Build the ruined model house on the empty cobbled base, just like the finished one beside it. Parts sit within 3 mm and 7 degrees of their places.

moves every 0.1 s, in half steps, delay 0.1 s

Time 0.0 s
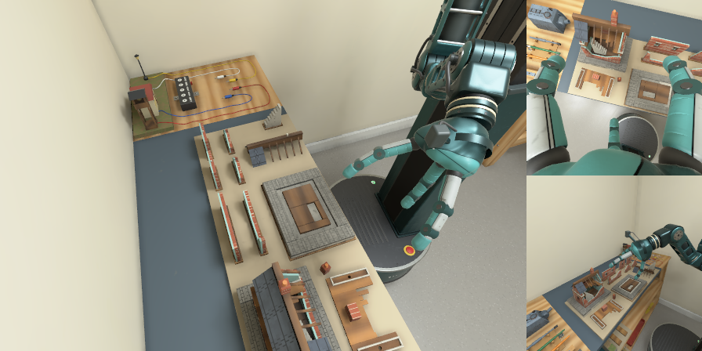C553 R547601310444577468488531594148t500416653i573542653m427542653e595600397

hold
B501500506
B505500520
B509500538
R500502498 B513501554
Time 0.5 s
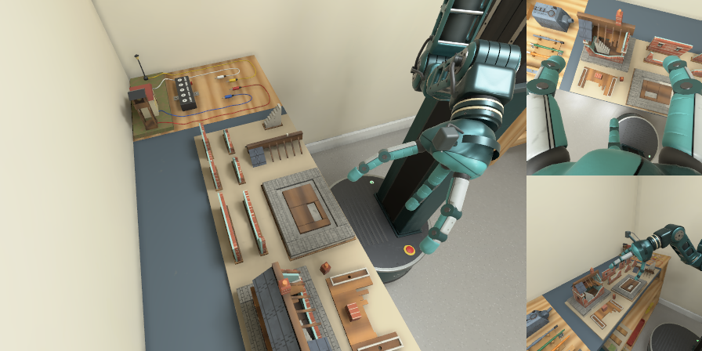C553 R550601307445576466485532594148t500416653i573542653m427542653e595600396

R499502496 B515501562
B515501561
B513501552
B509500539
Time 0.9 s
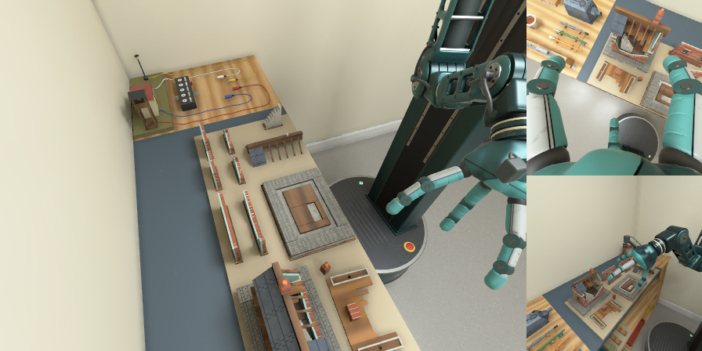C553 R564601294452577457469531590148t500416653i573542653m427542653e594600390

B505500520
R501498504
R499498504
hold
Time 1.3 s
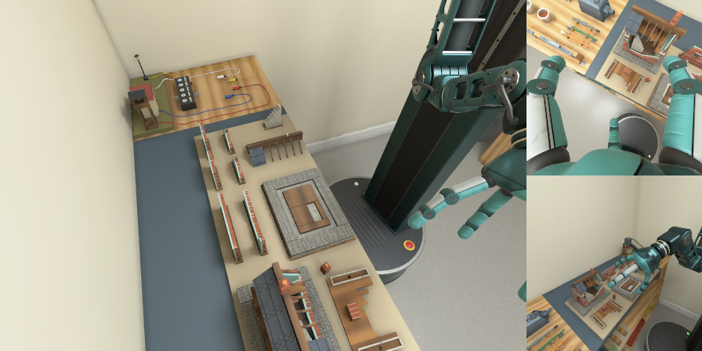C553 R569601291455576454464531588148t500416653i573542653m427542653e593600387

hold
hold
hold
hold
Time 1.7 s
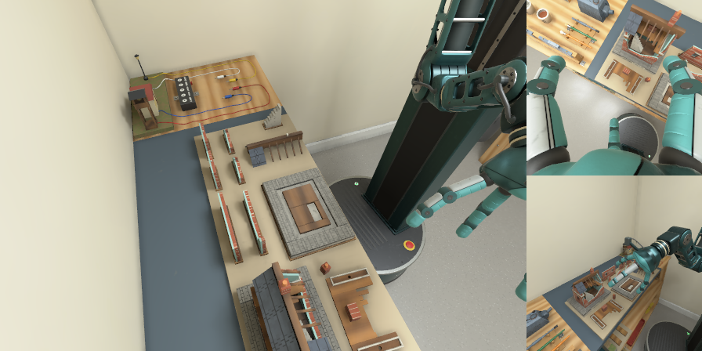C553 R569601292455577454464531588148t500416653i573542653m427542653e593600388

R495500503502498500500
R489502508506496499500
R476508513510492498500
R463518520516488497500
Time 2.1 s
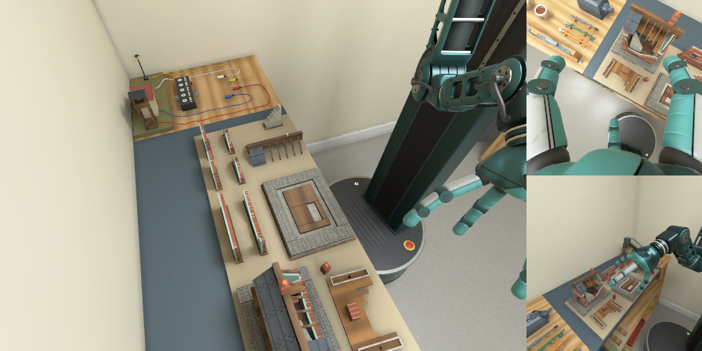C553 R568601293456578456463529588148t500416653i573542653m427542653e593600387

R447534530519482494500
R434552536519478492500
R429566542519476492500
R429570543517476494500t500503500i498499500m502499500
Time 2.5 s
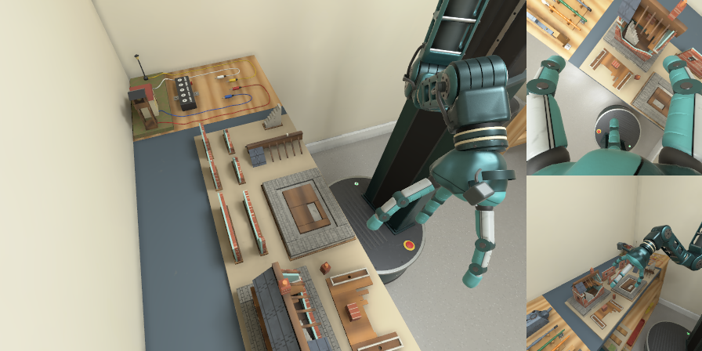C553 R556610299465585461452520585148t500416653i573542653m427542653e588600388

R432572545516476497500t500508500i493496500m507496500
R432572547515474501500t500512500i490494500m510494500
R435566550514472507500t500510500i490494500m510494500
R436562554515470513500t500508500i491495500m509495500
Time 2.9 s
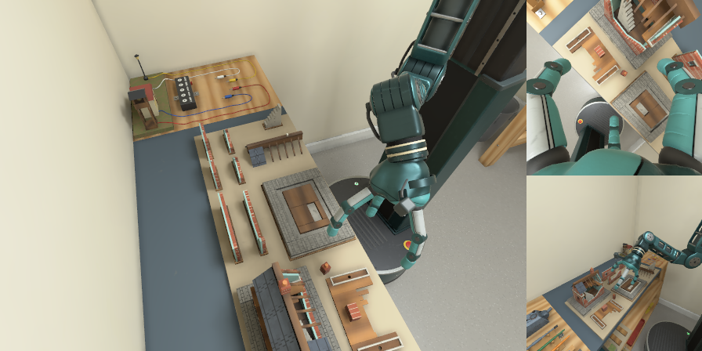C553 R542626309473590465437511577132t500426653i564537653m436537653e584600391

R442552555516470517500t500505500i491495500m509495500
R448540554516470519500t500505500i491495500m509495500
R456530552515472521500t500506500i491495500m509495500
R462524551515474523500t500507500i491495500m509495500
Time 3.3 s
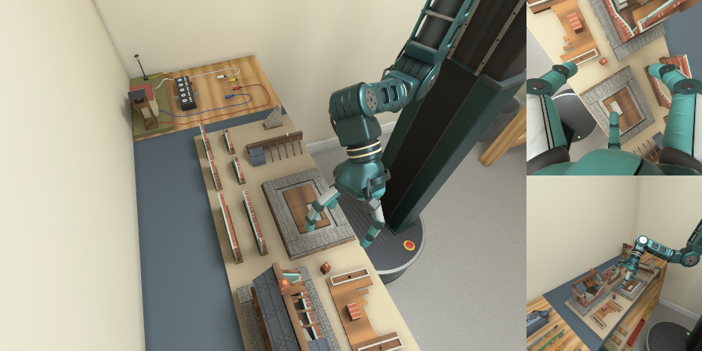C553 R530636321469590468421495561111t500433653i554531653m446531653e581600393

R466518552516476525500t500508500i490494500m510494500
R468514550518476525500t500508500i490494500m510494500
R470510549518476525500t500508500i490494500m510494500
R471506549518476525500t500508500i490494500m510494500
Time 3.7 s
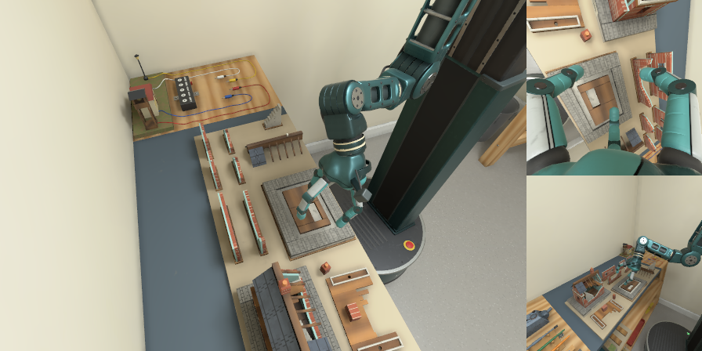C553 R522640332459587471414474544088t500443653i543525653m457525653e581600395

R474504550517476523500t500508500i495497500m505497500
R476504552519478523500t500509500i495497500m505497500
R477502554521478524500t500512500
R479502556521478524500t500503499i495497499m505497499
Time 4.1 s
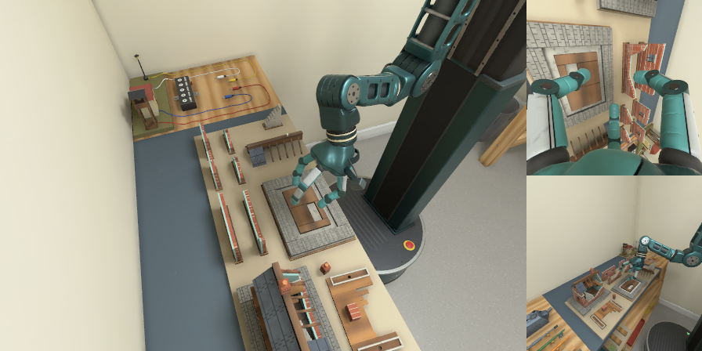C553 R516640343449582474414455524069t500453653i535520653m465520653e583601398

R479500557521478522500t500511497i484491495m516491495
R480500559523478522500t500504500i499500500m501500500
R480498561525478521500t500508499i494496498m506496498
R481498565525478519500t500499501i508504502m492504502
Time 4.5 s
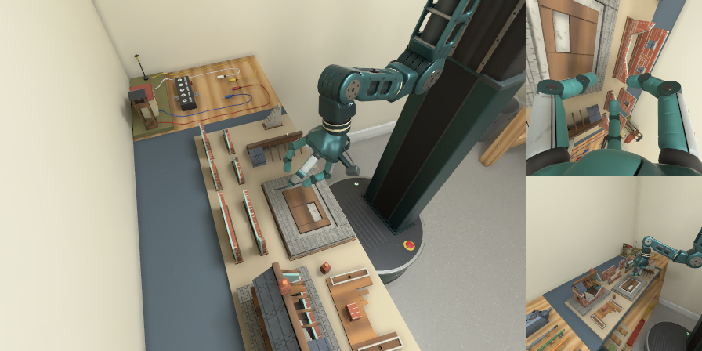C553 R512640355440577477421439501050t500463652i527516651m473516651e586601401

R481496567526480517500
R483496573528480515500
R484496577527478513500
R487498583529478510500
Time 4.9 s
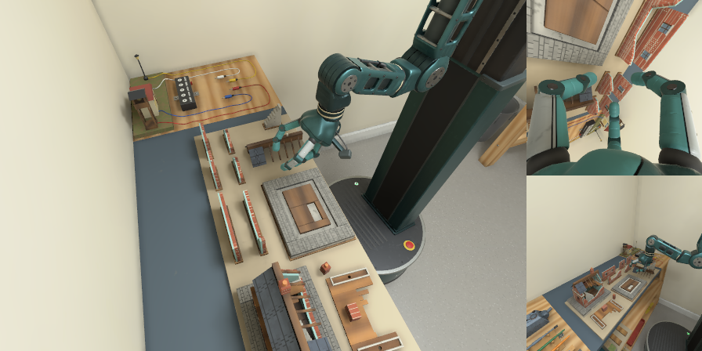C553 R508639370435573481430432477059t500462652i532519652m468519652e590602404

R486498591530478508500
R488498599531478502500
R491500602529478494500
R492502606529478490500
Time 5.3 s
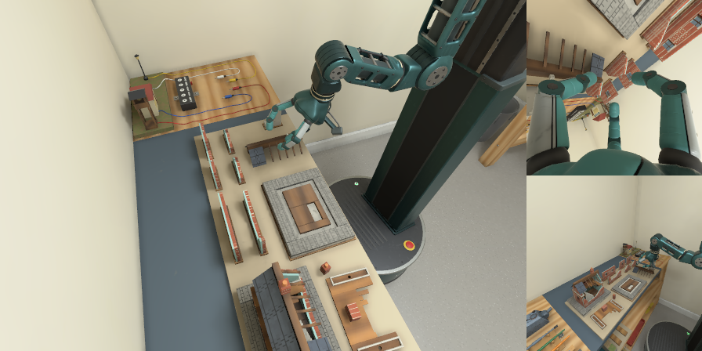C553 R505639390435575486439437452060t500462652i533519652m467519652e593602406

R492504608527478484500
R492506608525480481500
R494508608521482475500
R494512606517484472500
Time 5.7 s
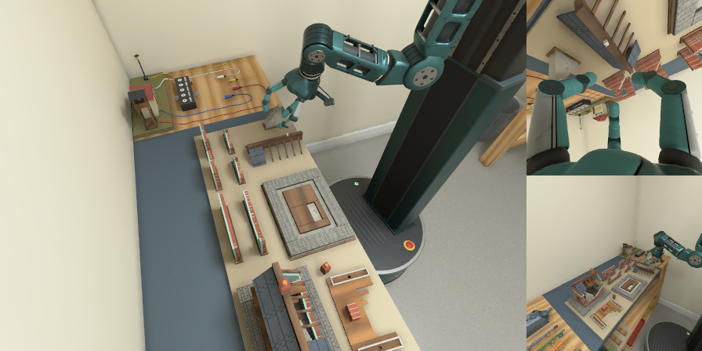C553 R504640413447584491441455433060t500462652i533519652m467519652e589602407

R492516600512488469500
R490520590509492467500
R487524566504498471500
R487524544499502478500
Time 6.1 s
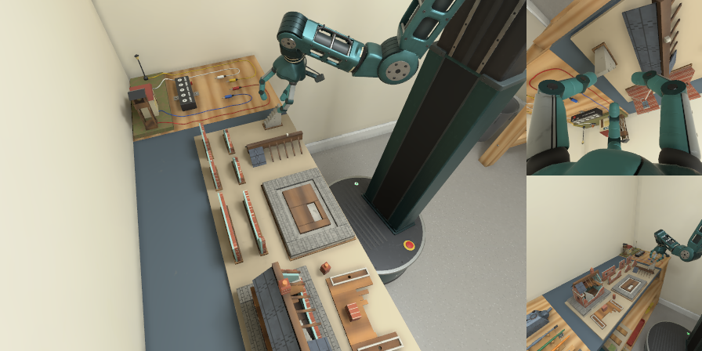C553 R503644433468594494439474425060t500462652i533519652m467519652e576600410

R490518520497504486500
R493512508498506492500
R496506501499504496500
hold
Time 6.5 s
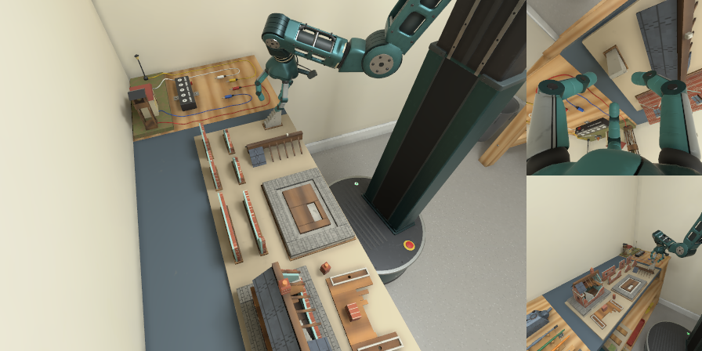C553 R501648438477597493435479427060t500462652i533519652m467519652e567597413

hold
hold
R500514498
R500526498
R500538498
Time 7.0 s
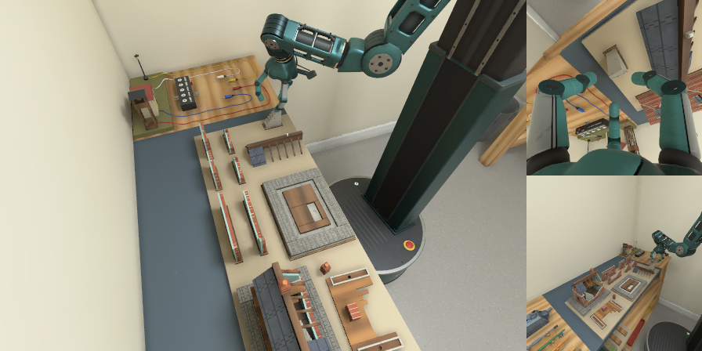C553 R501649437477597493435479427060t500462652i533519652m467519652e567597413

R500542500
R500542500
R500536500t500502500i498499500m502499500
R500526500t500503500i495497499m505497499
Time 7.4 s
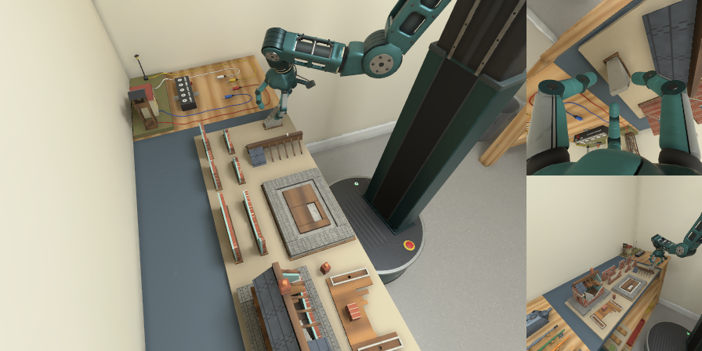C553 R501658437477597493435479427060t500462652i533519652m467519652e567597413

R500514500t500511498i486492496m514492496
R500506500t500502500i497498500m503498500
Rt500499501i503502501m497502501
hold
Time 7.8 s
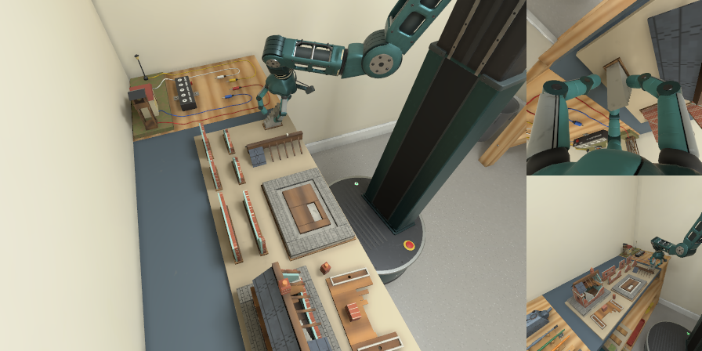C553 R501662437477597493435479427042t500469651i524514650m476514650e567597413

Rt500502501i499499501m501499501
Rt500505500
Rt500506500
Rt500506500i496497500m504497500
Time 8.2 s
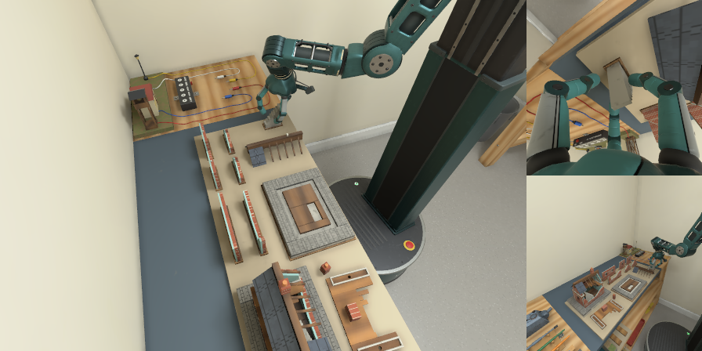C553 R501662437477597493435479427047t500468653i528516653m473516652e567597413

Rt500505500i495497500m504497500
Rt500506500i499500500m504497500
Rt500506500m504497500
Rt500505500m504497500
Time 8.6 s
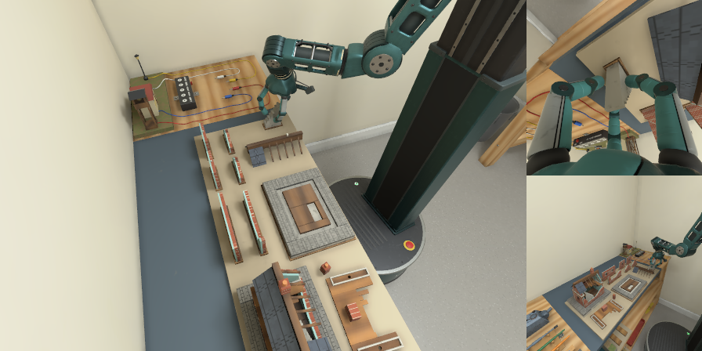C553 R501661437477597493435479427036t500475653i524514653m477513653e567597413

Rt500506500m504497500
Rt500505500m504497500
Rt500505500m505497500
Rt500506500m505497500
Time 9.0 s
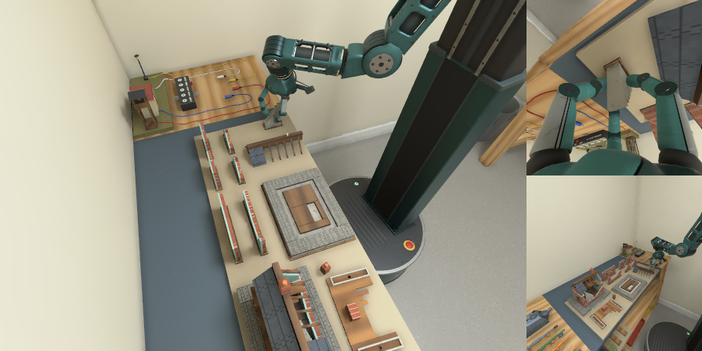C553 R501662437477597493435479427029t500482653i526515653m482510653e567597413

Rt500505500m505497500
Rt500506500m505497500
Rt500500499m505497500
Rm505497500
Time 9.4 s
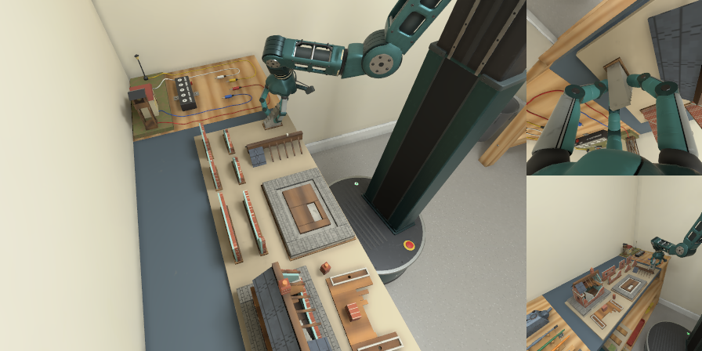C553 R501662437477597493435479427022t500487653i526515653m487507653e567597413

Rm505497499
Rt500499500m506497499
Rt500503499i493496498m506496497
Rt500513494i481489492m517490488
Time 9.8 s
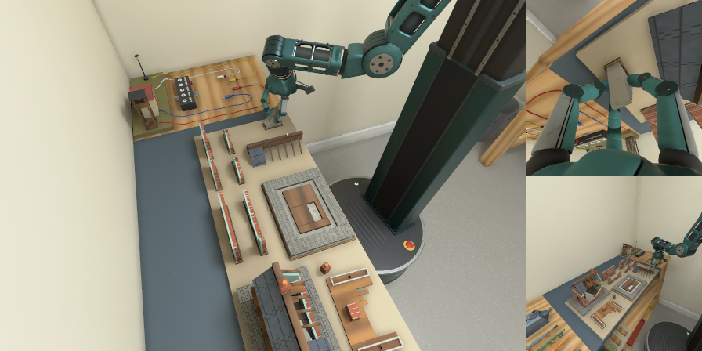C553 R501662437477597493435479427020t500486652i527516653m491505653e567597413

Rt500521487i470483483m527485477
Rt500521486i467481479m529483474
Rt500518488i467481480m528484477
hold
